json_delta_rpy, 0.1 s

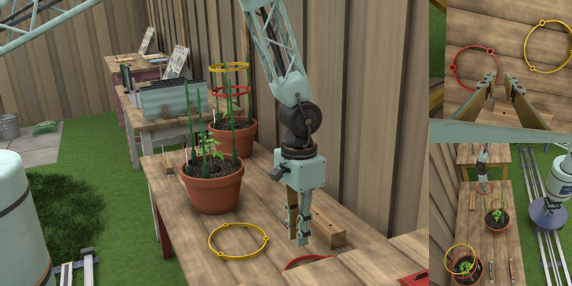R -66 -773 87, 1 1 -100, 100 4 1, 26. Base. Camera -845 -318 699, 90 -28 -35, -32 -94 -8

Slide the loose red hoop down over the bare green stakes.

{}
